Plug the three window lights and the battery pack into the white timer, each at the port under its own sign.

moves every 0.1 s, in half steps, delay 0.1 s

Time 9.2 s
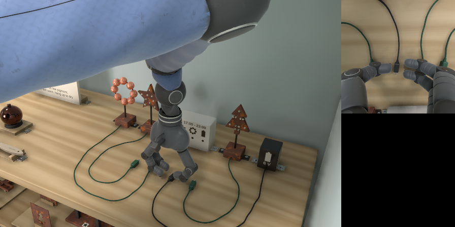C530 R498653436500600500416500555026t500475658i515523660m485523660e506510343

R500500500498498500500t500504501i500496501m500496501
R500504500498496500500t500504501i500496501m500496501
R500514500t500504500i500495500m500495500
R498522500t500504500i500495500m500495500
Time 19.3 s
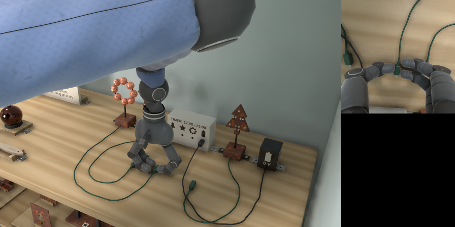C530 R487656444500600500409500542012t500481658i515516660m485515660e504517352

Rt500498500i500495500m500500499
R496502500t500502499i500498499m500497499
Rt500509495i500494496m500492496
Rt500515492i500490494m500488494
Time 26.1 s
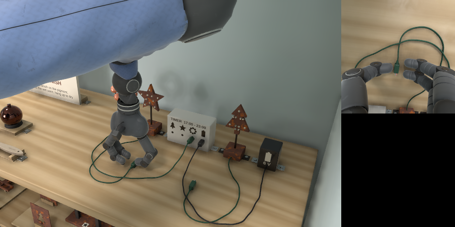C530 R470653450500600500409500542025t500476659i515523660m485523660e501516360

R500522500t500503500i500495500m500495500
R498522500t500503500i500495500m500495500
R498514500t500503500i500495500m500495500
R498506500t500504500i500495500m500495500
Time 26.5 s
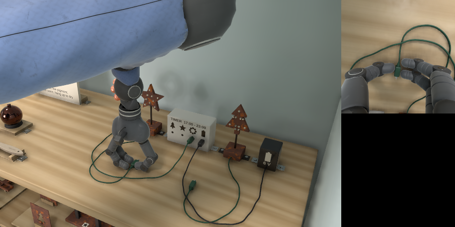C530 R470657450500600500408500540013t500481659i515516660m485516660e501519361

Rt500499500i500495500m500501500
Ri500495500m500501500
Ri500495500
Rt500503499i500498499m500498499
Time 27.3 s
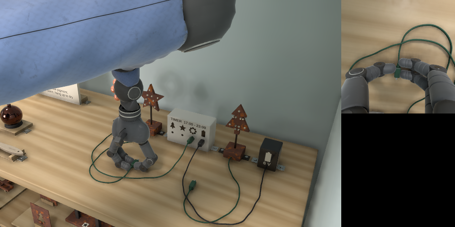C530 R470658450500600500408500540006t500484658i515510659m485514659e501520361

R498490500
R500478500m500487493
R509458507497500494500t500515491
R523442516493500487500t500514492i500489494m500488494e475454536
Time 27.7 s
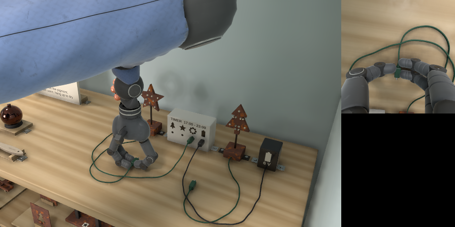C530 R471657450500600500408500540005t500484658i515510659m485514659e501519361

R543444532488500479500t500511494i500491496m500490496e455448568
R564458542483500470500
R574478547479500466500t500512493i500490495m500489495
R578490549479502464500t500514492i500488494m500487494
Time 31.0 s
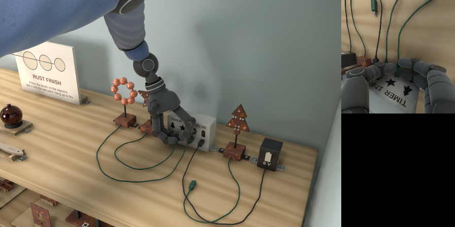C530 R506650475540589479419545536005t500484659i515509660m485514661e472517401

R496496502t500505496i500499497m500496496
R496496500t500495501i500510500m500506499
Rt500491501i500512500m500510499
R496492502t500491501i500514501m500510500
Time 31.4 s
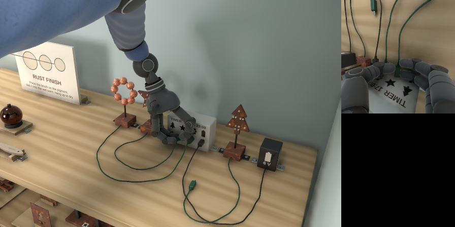C530 R506650475540589479418545536012t500481659i515514659m485516659e473517401

R494490501t500494500i500507501m500509501
R490482501t500499499m500506501
R484472495
R479466470503498506500m500499500
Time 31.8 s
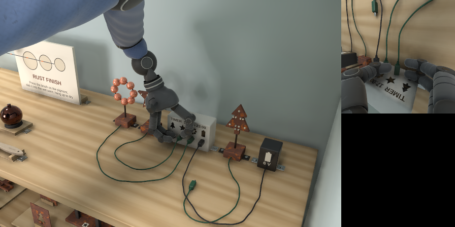C530 R505648475540589479419545536028t500474659i515524660m485526660e472516401

R477466442507496515500m500497500e553454427
R493476423510496523500e568450400
R508490416514494527500e577466383
R518500417515492532500e585488367
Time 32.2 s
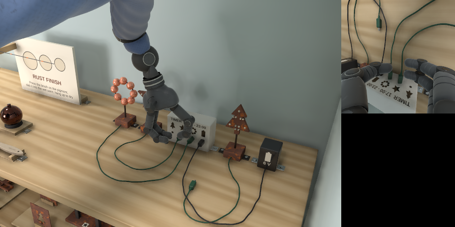C530 R502642463530594485413534536026t500475658i515524660m485524660e482506387

R522506416515492534500e583506359
R526512412513494531500e575520360
R527518408512494527500e565526365
R524526410510494523500e551530380
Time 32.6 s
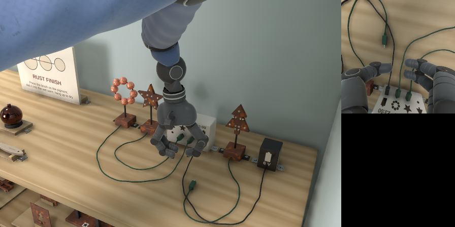C530 R507645445510599495406511533026t500475658i515524660m485524660e499504358

R522532416506496517500e537528403
R516534431503498508500
R511528451
R503516472
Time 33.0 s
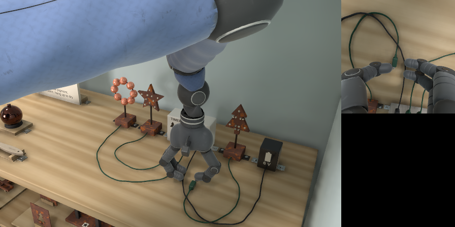C530 R511651430500600500405500531026t500475658i515524660m485524660e507508337

hold
hold
hold
hold
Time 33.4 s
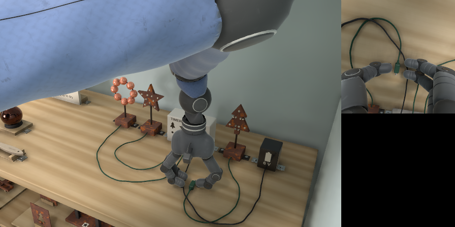C530 R512653426500600500405500531026t500475658i515524660m485524660e508510334

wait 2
R500496502
hold
R498496502
hold
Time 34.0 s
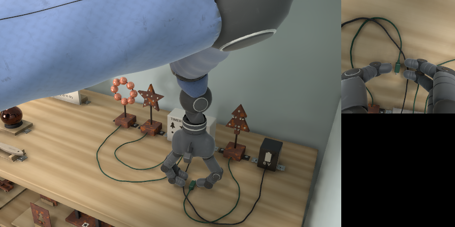C530 R512653427500600500405500531026t500475658i515524660m485524660e508510334

hold
R498500502500502500500t500504500i500495500m500495500
R498504502
R498514502t500504500i500495500m500495500
R498522500t500503500i500495500m500495500
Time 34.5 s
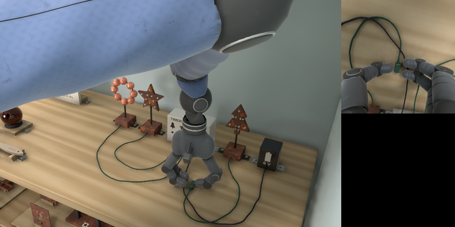C530 R512654427500600500405500532019t500478658i515520660m485520660e508510334

R498522500t500503500i500495500m500495500
R496514500t500503500i500495500m500495500
R496506500t500504500i500495500m500495500
Rt500499500i500501500m500498500
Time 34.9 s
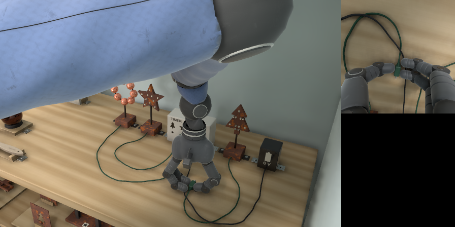C530 R512658427500600500405500532011t500481659i515515660m485515660e509513335

Rt500505497i500496499m500495498
Rt500511493i500491496m500490495
Rt500516491i500487494m500487493
hold
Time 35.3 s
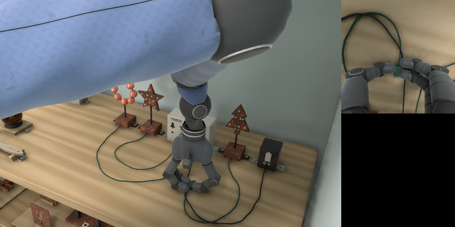C530 R512658427499600500405500532007t500483658i515512658m485513660e509514335

Rm500487493
Rt500515491i500489495
Rm500486493
R498496498
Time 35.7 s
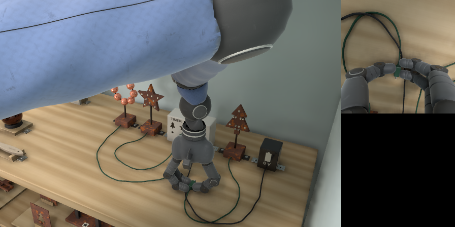C530 R512658427500600500405500532006t500484658i515511658m485513660e509514335

R498486498
R495468510498502496500
R487448527497502492500e485468537
R473444554491502485500e471460576
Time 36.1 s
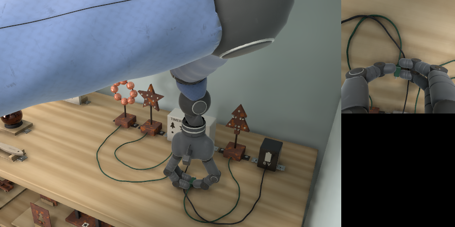C530 R512654428501600500405501533006t500484658i515511659m485513660e509512335

R459452577488504479500e457468615
R451470592486506475500e447490638
R449482594486506475500e443510641
R449492592486506475500e434520643
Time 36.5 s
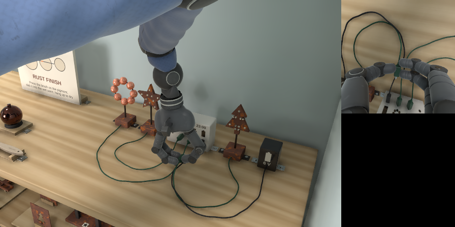C530 R505646442514599493407516534006t500484658i515511659m485513660e500505356

R451496590486504475500e422518643
R455502590488504477500e412522642
R463506591488504477500
R474512584490504479500
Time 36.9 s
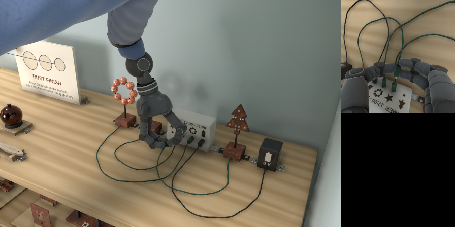C530 R496646461530594483413535536006t500484658i515511659m485513660e484508385

R494520562493502487500
R511520535499500494500
R513510511
hold
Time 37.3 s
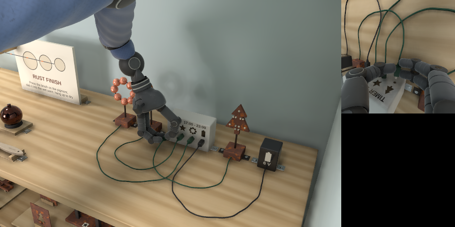C530 R495650475539589477418545535006t500484658i515511658m485513660e470515402

hold
hold
R498498500
hold
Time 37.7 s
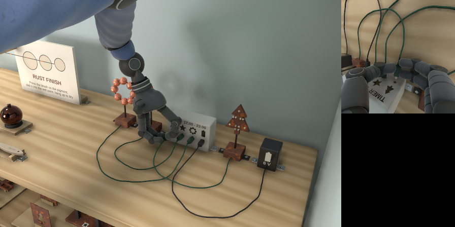C530 R495650475539589478418545535006t500484658i515511658m485513660e470515403

R498500498
R498500498
hold
hold
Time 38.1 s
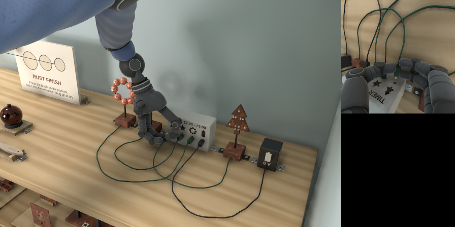C530 R495650474539589478418545535006t500484658i515511658m485513660e471516403

R503496508500496500500
R509494515500494500500
R509494515500494500500
R505496513
R501496508
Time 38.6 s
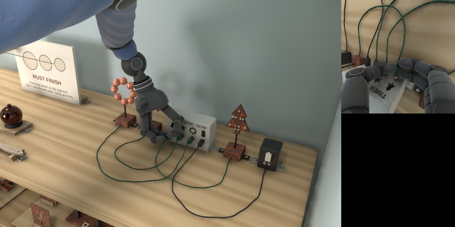C530 R497650477540589479417545532006t500484658i515510658m485513660e470516403

R501496508
R503496512
R506496517500500498500
R506496517
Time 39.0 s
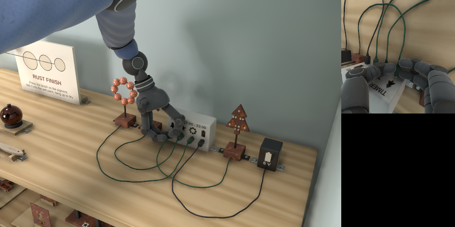C530 R498650478540589479416545532005t500484658i515510658m485513660e469517404

R505496514
R505496513
R505496513
hold
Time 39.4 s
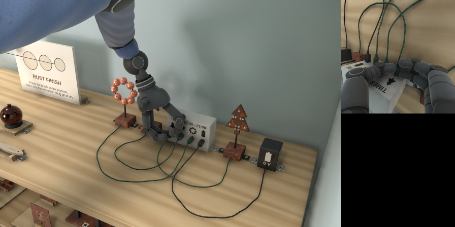C530 R499650479540589479417545532006t500484658i515510658m485513660e468518405

hold
R501496506t500513492i500492496m500488494
R498496500t500502497i500504499m500500497
Rt500488501i500513501m500512499
Rt500482501i500520502m500519500
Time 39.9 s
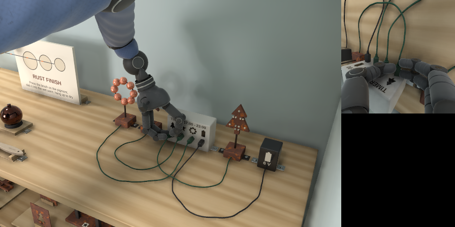C530 R499650479540589479417545532006t500484658i515511658m485513660e468517405

R496494502t500482502i500519503m500519501
R494492499t500491500i500511501m500516501
R488482499t500498500m500505500
R482470496m500499500e496484500
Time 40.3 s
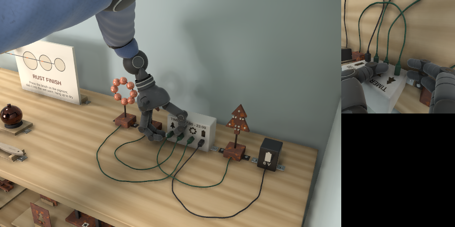C530 R498649480540589479417545532045t500466659i515531660m485534660e468517405

R472456477503500506500e516462475
R466450453505502513500
R476446435510502519500
R485450428514502525500
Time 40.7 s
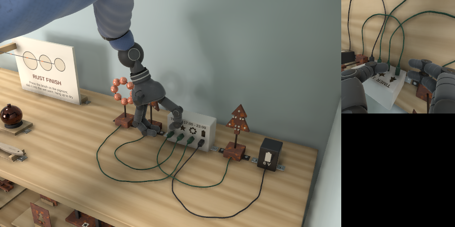C530 R493641475537591481415542533044t500466659i515532660m485533660e472508398

R491450427515502530500
R493454429515502532500
R494456431513502529500e571484368
R494460433513500529500e560490375
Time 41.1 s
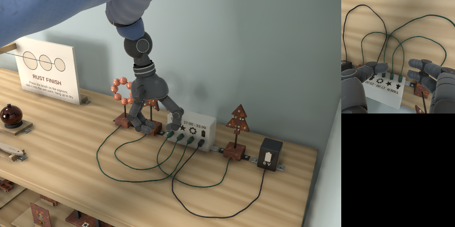C530 R491633462522597490410524537044t500466659i515533660m485533660e490500372

R495466443512500525500
R496474457508500519500
R496484478505502513500
hold
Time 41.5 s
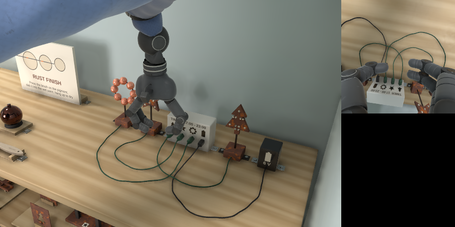C530 R490625450504600499408504538044t500466659i515533660m485533660e500498350

hold
hold
hold
hold
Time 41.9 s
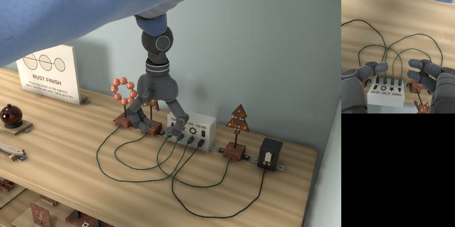C530 R489624448500600500408500539044t500466659i515533660m485533660e501498347

hold
hold
hold
hold
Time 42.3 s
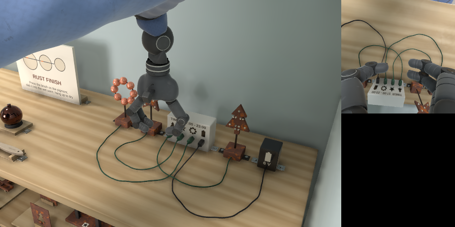C530 R490624448500600500408500539044t500466659i515533660m485533660e501498347

hold
hold
hold
hold
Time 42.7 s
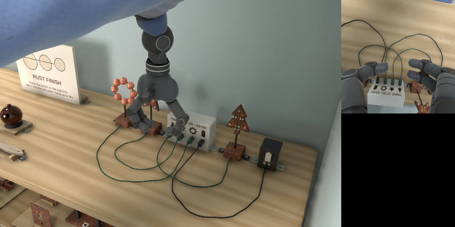C530 R489624448500600500408500539044t500466659i515533660m485533660e501498347

hold
hold
hold
hold
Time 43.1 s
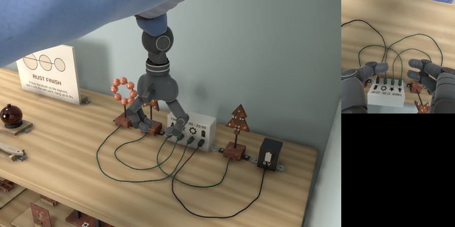C530 R489624448500600500408500539044t500466659i515533660m485533660e501498347

done
